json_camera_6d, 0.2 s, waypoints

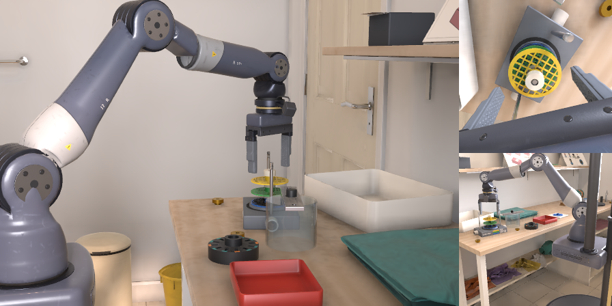R 93 27 1426, 1 99 16, -72 12 -69, 102. Camera 391, 0 -99 -16
{"arm": {"position": [0.093, 0.027, 1.426], "rotation": [0.696, 0.114, -0.709, -0.718, 0.119, -0.686], "gripper": 0.102}}

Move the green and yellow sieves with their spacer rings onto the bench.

{"arm": {"position": [0.093, 0.063, 1.432], "rotation": [0.705, 0.111, -0.700, -0.709, 0.120, -0.695], "gripper": 0.102}}
